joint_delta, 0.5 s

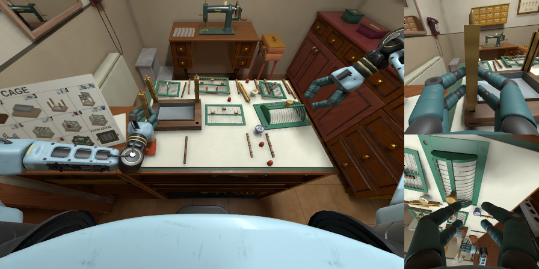R joints 81 60 -69 52 -75 102 -18, 523 -439 164, 0 46 -89, -98 -19 -10, 33, tips 19 -25 130, 19 25 131, -19 25 131, -19 -25 131. L joints 85 63 -131 134 -34 -82 -157, 496 225 125, 99 4 -10, 3 -99 -10, 12, tips 19 14 130, 19 -14 130, -19 -14 131, -19 14 130. Torso joints 712. Base. Head 0 57. Camera 123 -1 538, 54 0 -84, 0 -100 0

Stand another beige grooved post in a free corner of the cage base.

R500499500499500500500499i500499500m500500500r500500500 L487495495484484505514488t500473484i500543465m500544464r500458468 B500500500 E500500
